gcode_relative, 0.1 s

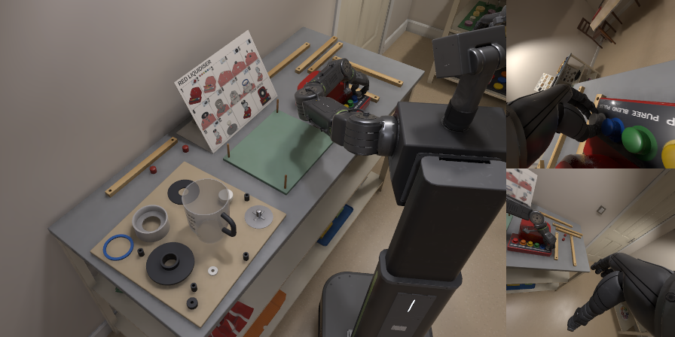R 448 -155 1286, 0 0 -100, 94 35 0, 81, tips 13 -10 103, 18 89 104, 3 90 105, -11 90 102, -24 88 86. L 664 145 902, 25 -5 -97, -38 92 -14, 14, tips 11 -25 104, 20 -51 105, 5 -52 105, -8 -36 47, -18 -35 43. Base. Camera -821 391 2051, 67 9 -74, 11 -99 -1

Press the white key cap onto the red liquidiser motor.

T2 G91 G1 X0.2 Y0.1 Z3.4 A0.0 B0.0 C0.0 S0.5
